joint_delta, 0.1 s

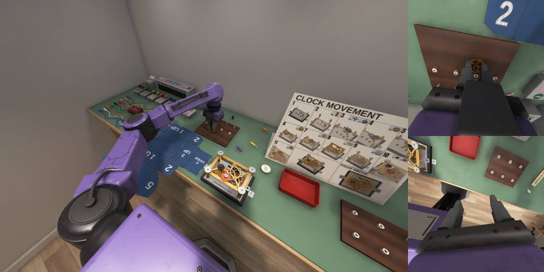R joints 152 58 69 108 75 143 -31, 370 -247 315, 0 0 -100, 46 -89 0, 62. L joints 79 43 107 72 -60 -119 -116, 609 296 27, 0 0 -100, 6 100 0, 22. Torso joints 671. Base. Head 32 46. Camera 118 43 538, 58 37 -72, 53 -85 0

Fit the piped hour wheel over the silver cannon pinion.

L500501500501500500499478 B500500500
